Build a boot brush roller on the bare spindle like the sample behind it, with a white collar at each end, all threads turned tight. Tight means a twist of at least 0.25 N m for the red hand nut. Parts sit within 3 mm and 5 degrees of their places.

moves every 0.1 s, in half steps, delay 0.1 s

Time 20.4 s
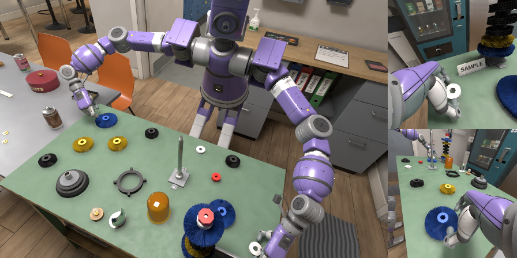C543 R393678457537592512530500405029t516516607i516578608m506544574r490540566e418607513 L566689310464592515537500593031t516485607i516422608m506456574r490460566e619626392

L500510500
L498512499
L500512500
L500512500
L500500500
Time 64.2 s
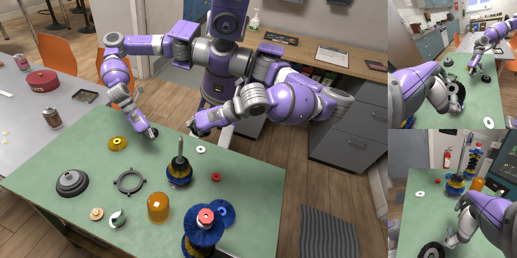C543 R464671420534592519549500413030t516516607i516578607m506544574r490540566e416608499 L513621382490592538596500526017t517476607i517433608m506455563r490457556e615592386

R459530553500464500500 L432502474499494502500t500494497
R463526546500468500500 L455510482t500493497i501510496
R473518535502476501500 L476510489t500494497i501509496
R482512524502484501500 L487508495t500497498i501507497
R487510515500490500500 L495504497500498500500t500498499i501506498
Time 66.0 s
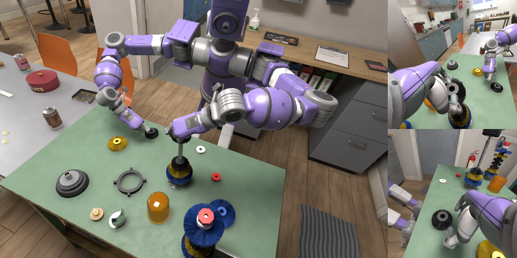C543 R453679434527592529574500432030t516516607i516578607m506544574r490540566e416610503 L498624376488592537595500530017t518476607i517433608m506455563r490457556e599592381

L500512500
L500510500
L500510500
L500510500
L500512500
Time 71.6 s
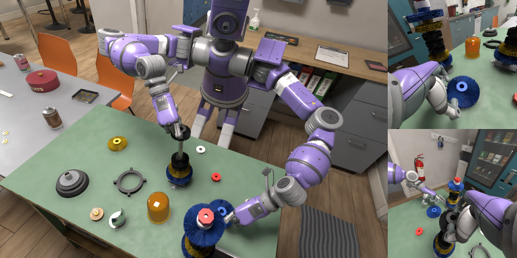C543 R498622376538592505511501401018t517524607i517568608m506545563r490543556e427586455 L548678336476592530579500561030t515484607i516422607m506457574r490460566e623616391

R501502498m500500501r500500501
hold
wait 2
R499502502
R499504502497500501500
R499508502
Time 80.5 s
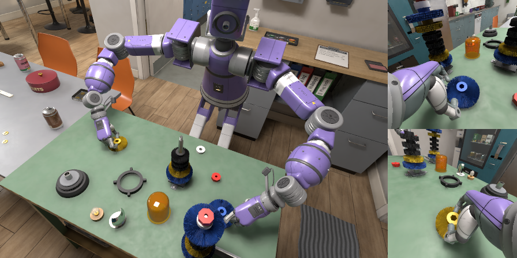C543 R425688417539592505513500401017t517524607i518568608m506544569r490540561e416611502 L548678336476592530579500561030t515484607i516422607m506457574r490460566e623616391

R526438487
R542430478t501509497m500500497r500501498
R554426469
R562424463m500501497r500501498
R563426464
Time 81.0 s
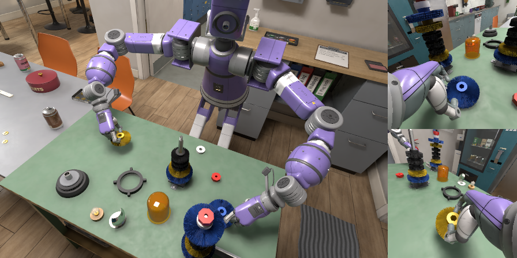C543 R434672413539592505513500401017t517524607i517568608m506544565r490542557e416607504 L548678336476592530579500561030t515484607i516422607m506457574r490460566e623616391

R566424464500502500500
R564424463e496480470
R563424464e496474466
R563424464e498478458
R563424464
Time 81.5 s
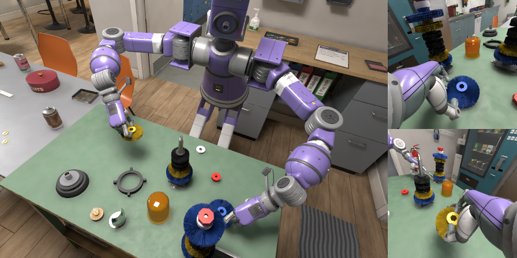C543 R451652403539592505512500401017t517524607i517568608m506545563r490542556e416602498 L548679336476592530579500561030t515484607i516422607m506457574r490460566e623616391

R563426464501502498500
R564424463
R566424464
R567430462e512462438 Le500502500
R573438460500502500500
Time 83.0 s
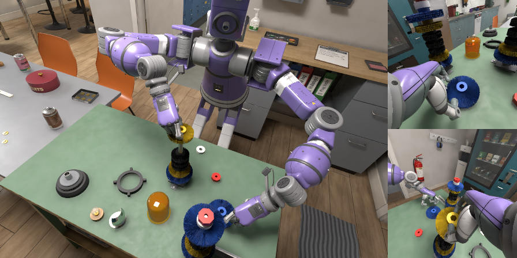C543 R499622376539592504510500400017t517524607i517568608m506545563r490542556e428585455 L548678336476592530579500561030t515484607i516422607m506457574r490460566e623616391

R500500500
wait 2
R500500500501502498500
R500502500503504499500
R499506502
R499510502
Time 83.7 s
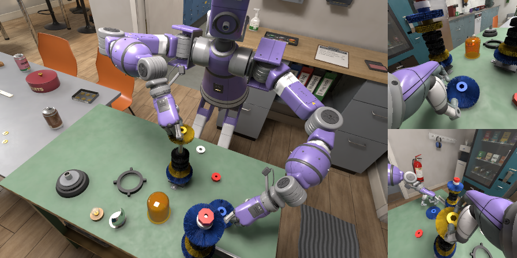C543 R499623376539592504508501400017t517524607i517568608m506545563r490542556e428586455 L548678336476592530579500561030t515484607i516422607m506457574r490460566e623616391

R500512500
R500510500
R500510500
R500512500
R500512500
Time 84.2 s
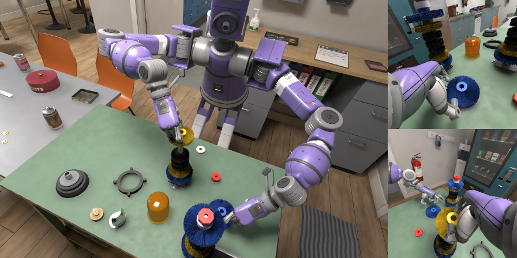C543 R499625376539592504508501400017t517524607i517568608m506545563r490542556e428587454 L548678336476592530579500561030t515484607i516422607m506457574r490460566e623616391

R500510500
R500510500
R500510500
R500510500
R500510500
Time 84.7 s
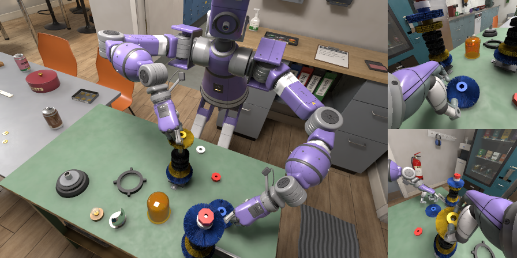C543 R499628376539592504508501400017t517524607i517568608m506545563r490542556e427588454 L548678336476592530579500561030t515484607i516422607m506457574r490460566e623616391

R500508500
hold
hold
R500512500 L488508505
R500526500e499502502 L476518510
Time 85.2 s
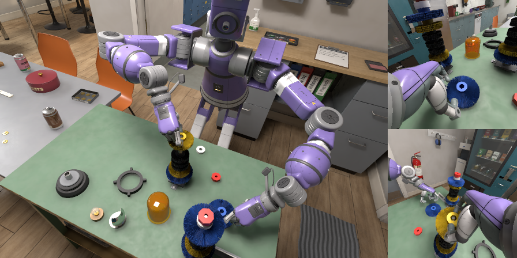C543 R499630376539592504508501400017t517524607i517568608m506545563r490542556e427589454 L548678336476592530579500561030t515484607i516422607m506457574r490460566e623616391

R499542502e496510500 L464528514
R499550502 L462534515
R500548500 L472534514503500499500
R500536500 L484530507t500498499i500503500
R499522502 L495518502t501492499i501508500
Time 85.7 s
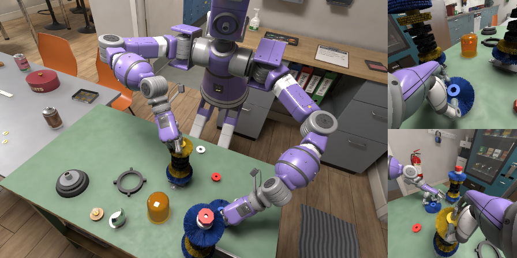C543 R499640376539592504508501400017t517524607i517568608m506545563r490542556e427593454 L540686339476592531579500561030t515484607i516422607m506457574r490460566e619620389

R499512502t501507498i501493498 L499508502t502488499i502512500
Rt500502499i500497499 L502504501t502489500i502512500
R500500500t500499500i500501500 L500504500t501494501i501504501
R500498500t500498500 Lt499502499i500502498m500500499r500500499
Rt500497500i500501500 L502506501t498499498i500505497m500500497r500500497
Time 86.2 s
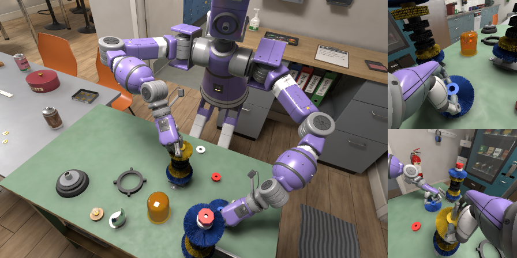C543 R499644376539592504508501400018t517524607i517569608m506545563r490542556e427595454 L539688339476592531579500561017t518476607i518432608m506457574r490460566e618621389

Rt500497500i500502500 Lt499495497i501508496
Rt499495500i499506499m500499502r500499502 Lm500500497r500500497
Rt498495500i499508499m500499506r500499505 Lt500492498i502510497m500500497r500500497
Rt499496500m500498507r500498506 Lm500500497r500500497
Ri500502500m500499507r500499506 Lm500500497r500500497
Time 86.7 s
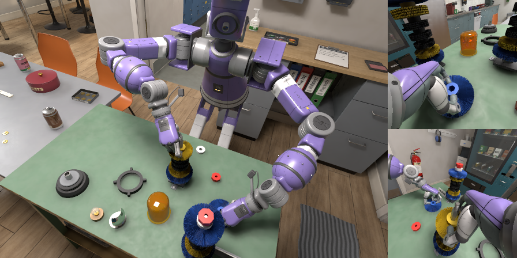C543 R499643376539592504508501400027t516518607i516575608m506544565r490542558e427595454 L539688339476592532579499561017t517476606i518432607m506456570r490460562e618621389

R493492501m500500505r500499505 L502494501i501511496m500500497r500499497
R482484504i500501501m500501504 L501480503e506482501
R465478513500498500500r500500502 L495452504t500495498i501508497m500500497r500499498e510468499
R452474524500492500500 L489430508t500498498i501505498r500499498
R445480540500486500500 L481414517t500497498i501506498m500499498
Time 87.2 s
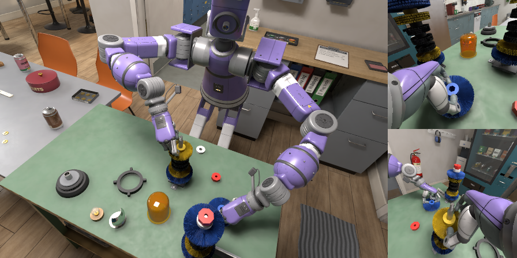C543 R495640377539592504509501400030t516516607i516579608m506544574r490540565e425593457 L539683339476592531579500561017t517476607i517432608m506456565r490459558e619618389

R445488554498480499500 L477402521500498500500t499496498i501507497r500499499
R461502565500478500500 L473402524t499495498i501508497m500499499
R485510572500478500500 L472402526t500494497i502509496e507454499
R509526578500474500500 L471400527500500500500t500493497i502510496
R529542580500472500500e490516538 L471402527t501492497i502511496
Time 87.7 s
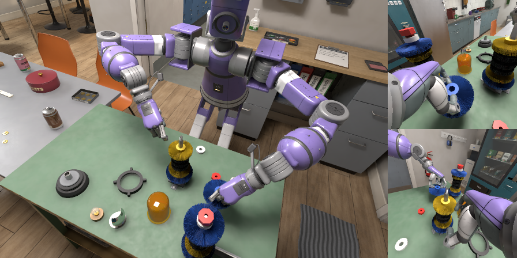C543 R484639392538592510525500403031t516516607i516579609m506544574r490540566e418596474 L533658345476592531579500562018t517476607i517432608m506455563r490457556e622607389

R545558571502470501500e496516516 L468400528t500492497e493460496
R557568555502470501500e503524490 L467404530500500500500e491456495
R564574538500468500500e509530468 L462402531e488456493
R567582528501470498500e513536452 L462414536e481464494
R569582516501472498500e517538441 L462424536500500500500e480466491
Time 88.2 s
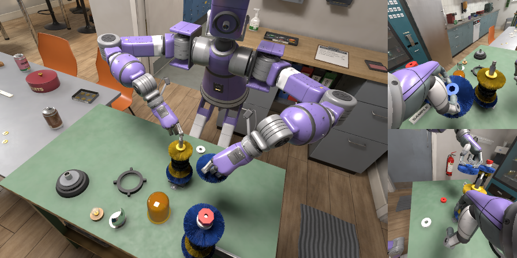C543 R496654409533592520551500414031t516516607i516579609m506544574r490540566e418602476 L524632353476592530578500562017t517476607i517432608m506455563r490457556e620596388

R570580507500474500500e527542431 L461440538e478468494
R558576503500476500500e527542439 L450464545
R543572501498480499500e526540453 L436484558
R525560500498486499500 L431502562500498500500
R512544500500490500500 L437512559
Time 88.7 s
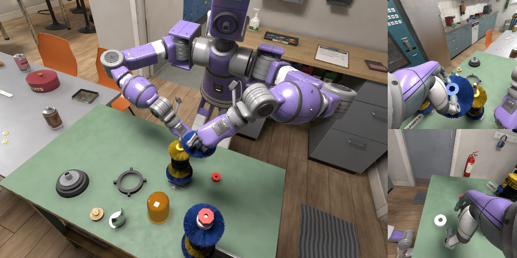C543 R512675412528592527570500428031t516516607i516579609m506544574r490540566e424613460 L511619365476592530578500562017t517476607i517432608m506455563r490457556e613588386

R505526498500492500500 L452516544
R501514498 L468514528
L480510519
L489506512
R500500500 L494502506
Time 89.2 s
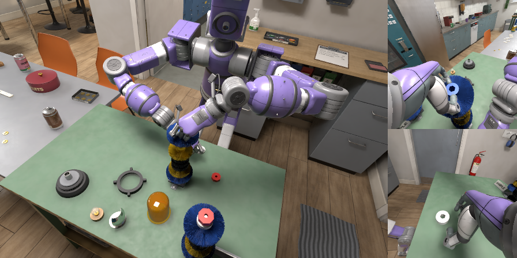C543 R514682412527592529574500433031t516516607i516579609m506544574r490540566e426618457 L499622376476592530578500563017t517476607i517432608m506455563r490457556e605586383

hold
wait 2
L501500498
L500502496502498501500
L500506496
L501508498
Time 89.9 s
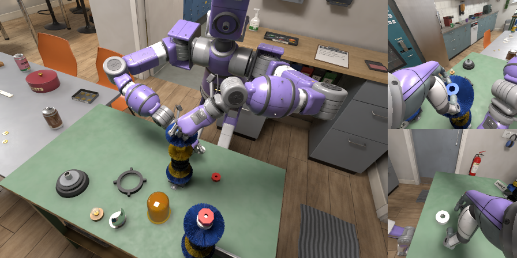C543 R514682412527592529574500432031t516516607i516579609m506544574r490540566e426618457 L499623376475592530577500564017t517476607i517432608m506455563r490457556e605587383

L500510500
L500510500e500500500
L500512500e500500500
L500512500e502498501
L500512500e503506499
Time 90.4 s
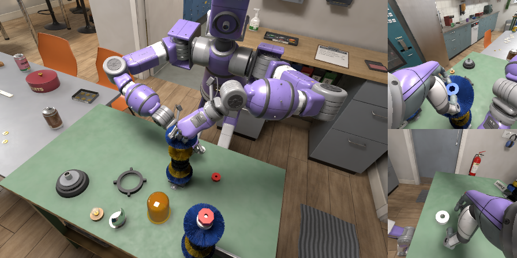C543 R514682412527592529574500432031t516516607i516579609m506544574r490540566e426617457 L499625376475592530577500564017t517476607i517432608m506455563r490457556e605587383

L500508500e503506499
L500510500e503506499
L500512500e504504500
L500510500
L500510500
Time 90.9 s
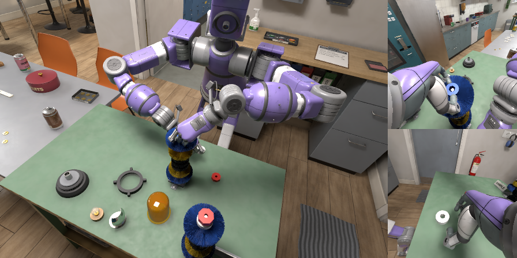C543 R514682412527592529574500432031t516516607i516579609m506544574r490540566e426617457 L499628376475592530577500564017t517476607i517432608m506455563r490457556e605589383

hold
hold
hold
R511508504 L500512500
R523516508 L500524500
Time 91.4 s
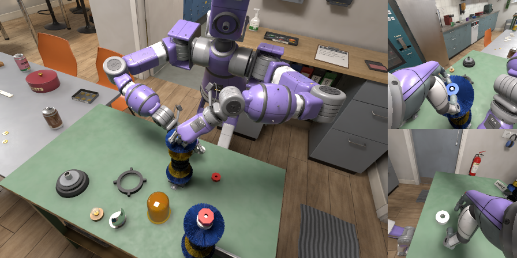C543 R514682412527592529574500432031t516516607i516579609m506544574r490540566e426618457 L499630376475592530577500564017t517476607i517432608m506455563r490457556e605589383

R536526513 L503530499
R540532515499498502500 L500526500
R530534512 L500520500
R514528503500500500500t500503499i500497499 L502512501t501494498i501508497
R505518503t501508499i501492499 Lt500498499i500503499
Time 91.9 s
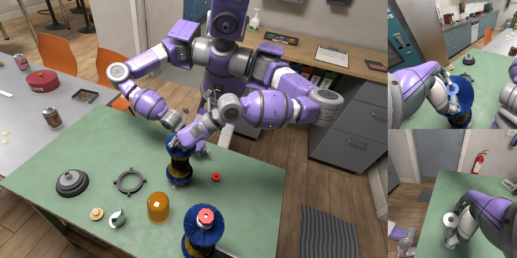C543 R522689415525592529575500433031t516516607i516579609m506544574r490540566e430622453 L499636376475592530577500564017t517476607i517432608m506455563r490457556e605592382

R502508501t501512499i501489499 L500500500t500501500i500499500
R500504500t501508500i501494500 Lt499502500
Rt499501500i500498499m500500499r500500499 Lt499503500i500498500
Rt500504498i501494497m500500497r500500497 Lt500503500i500498500
Rt500507497i501492496 Lt499505500i499493499m500500502r500501502
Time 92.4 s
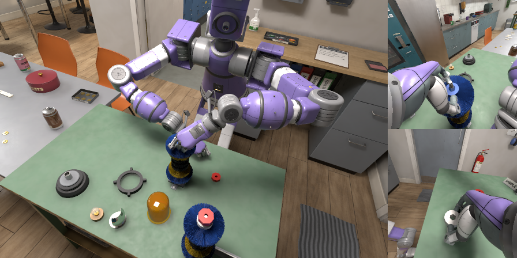C543 R522691415526592529574500433022t517522607i517573608m506544574r490540566e431624453 L499637376475592530577500564020t516478607i517430608m506455563r490457556e605593382

Rt500507498m500500497r500500497 Lt499506501i499490499m500501505r500501505
Rt500510498i501490498m500500497r500500497 Lt500504500m500500506r500502506
Rm500500497r500500497 Lt499502500i499498500m500500506r500501506
R500500500m500500497r500500497 L501500498t500501500i500501500m500500505r500501505
R500490500m500500497r500501497 L507492495m500501504
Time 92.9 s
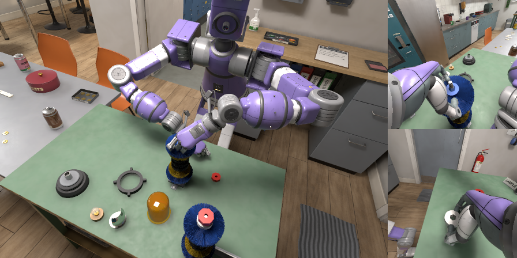C543 R522692415526592529574500433022t517521606i517572607m506544569r490540561e431624453 L499636376475592530577500564031t516484607i516420607m506456569r490459562e605593382

R500472500e494480499 L518484489t500502501i500500501m500501503
R500446500t501510497m500500497r500501498e491466500 L534476485498502499500t500501501r500500501
R500424500e488456500 L551474483495502497500
R499410497e485450503 L568486485491504495500
R498400495500502500500m500501498r500501499e487446502 L578506488489506491500
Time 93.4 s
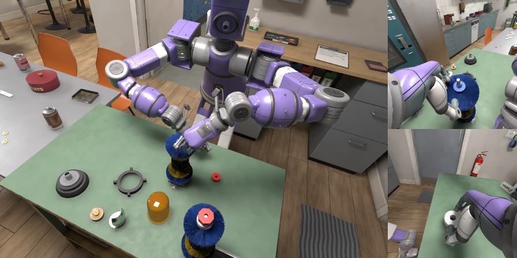C543 R522681415526592529574500433022t516521606i517572608m506544564r490542557e429618453 L506632373476593529578500563031t516485608i516421609m506457574r490460566e611591384

R495394493500504500500e487444507 L576532495487508490500
R492394489500504500500e489444508 L571554501485508489500
R491398483501506498500e495444504 L559572505485508489500
R486398476503508499500 L550584509485506489500
R479402468502510501500 L543590513487506490500
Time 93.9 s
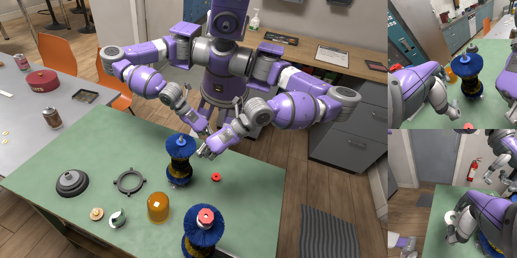C543 R521653412527592527572499430022t516521606i517572608m506545562r490543556e426603454 L525642371485597518582501558031t516485608i516421609m506457574r490460566e626595392

R476406461500514500500 L542590512487506490500e527522517
R473408455500516500500 L543592513487508490500
R468414450500516500500 L541586514487508490500
R465426444500514500500 L537578512489506491500
R464442441500512500500e509474491 L530564508490504494500
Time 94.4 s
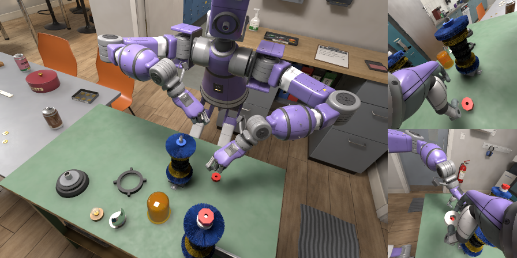C543 R514628401530592524562500422022t516521606i517572608m506545562r490543556e426592456 L537667374495600507585501552031t516485608i516421609m506457574r490460566e633603396

R463466438500512500500e509486489 L522548506491502495500
R461488435500512500500e508500486 L515534506496502495500
R462512437500512500500e506510485 L508520502497502496500
R462524437500512500500e506510485 L506512501
R470524451498510499500
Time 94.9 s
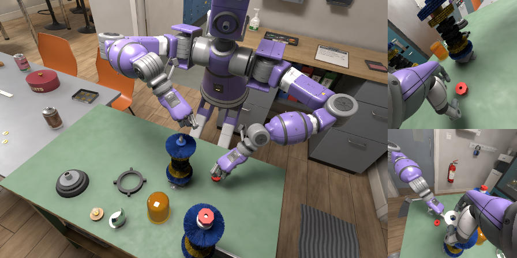C543 R504621385533592521553500415022t516521606i517572608m506545562r490543556e428589452 L543678376500600500587500550031t516485608i516421609m506457574r490460566e635607398

R479518468498508499500 L502500501
R487512482 L500500500
R494508490499502502500
R498504495
hold
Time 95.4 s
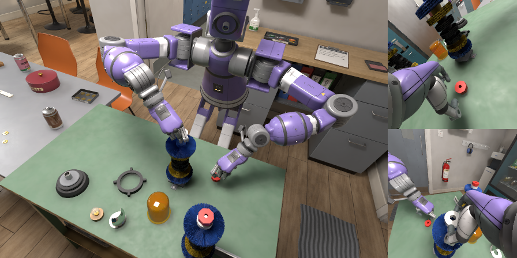C543 R499625376535592519548500412022t516521606i517572608m506545562r490543556e429592450 L543679376500600500587500550031t516485608i516421609m506457574r490460566e635607399

hold
hold
R500502500500502500500
R498506499500504500500
R498510499
R500510500
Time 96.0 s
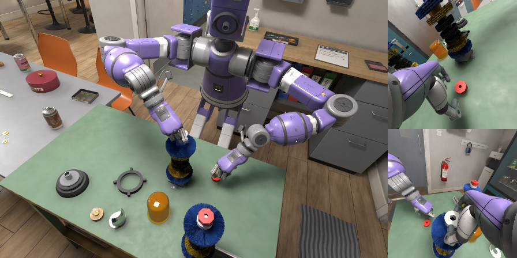C543 R499626376535592518546500411022t516521606i517572608m506545562r490543556e429592450 L543679376500600500587500550031t516485608i516421609m506457574r490460566e635607399

R500510500
R500512500
R500512500
R500512500
R500512500
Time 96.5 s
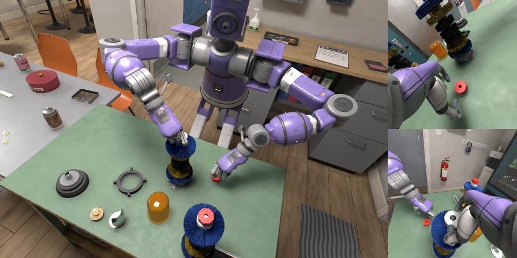C543 R499629376535592518546500411022t516521606i517572608m506545562r490543556e429593450 L543679376500600500587500550031t516485608i516421609m506457574r490460566e635607399

R500512500
R498510499
R500510500
R500510500
R500510500t502510497r499501500
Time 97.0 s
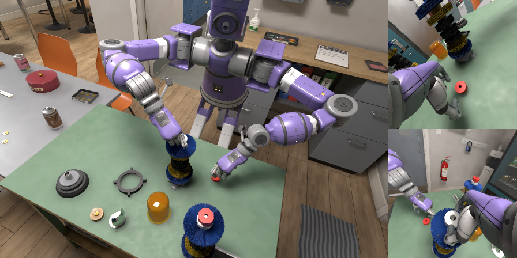C543 R499632376535592518546500411022t516521606i517572608m506545562r490543556e429595450 L543679376500600500587500550031t516485608i516421609m506457574r490460566e635607399

R500508500
hold
hold
hold
R500502500 L493510501
Rt501508498i501493497 L483524502500502500500
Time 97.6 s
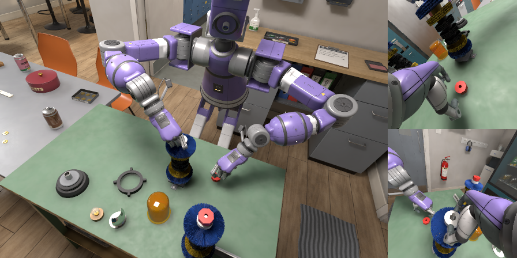C543 R499633376535592518546500411022t517521606i517572608m506545562r489543556e429596450 L543679376500600500587500550031t516485608i516421609m506457574r490460566e635607399

Rt500503499i500498499 L475536504
R500498500t500499500i500501500 L474544506500502500500
Rt500498500i500501500 L482540504
Rt500497500i500501500 L490532501t500498498i500502499
Rt499497500i499502500 L497518501t501492498i501508499
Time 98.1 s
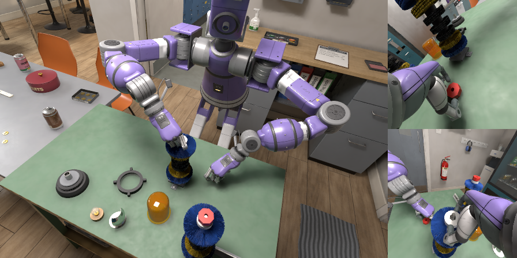C543 R499634376535592518546500411024t517520606i516574608m506545562r489543556e429596450 L538688377500600500587500549031t516485608i516421609m506457574r490460566e629613394

Rt499495502i499505501m500499502r500499501 L499508502t501489499i501511500
Rt499497501m500499506r500499505 Lt501488500i501512500
Ri500503500m500498507 L500502500t501495500i501507500
Rm500499507r501499505 Lt500501499i501503498m500500499r500500499
Rm500500505r501499504 Lt500497498i501506496m500500497r500500497
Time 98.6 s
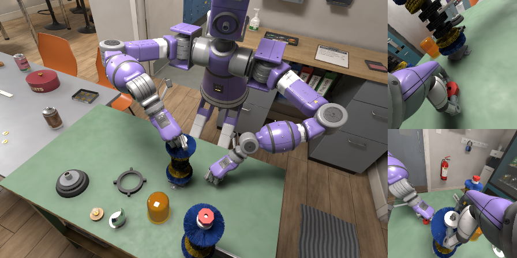C543 R499633376535592518546500411031t516515608i516579609m506543568r489542560e429596450 L537690377500600500587500549019t517477608i517430609m506457574r490460566e628614394

Rm500501504r500499504 Lt500493497i501508495
Rr500499503 Li501507497m500500497r500500497
R498498499 L500498500t501491497i502511496m500500497r500500497
R492492498 L500486500m500500497r500500497
R481484496i500499500 L501468498m500500497r500500497e504478500
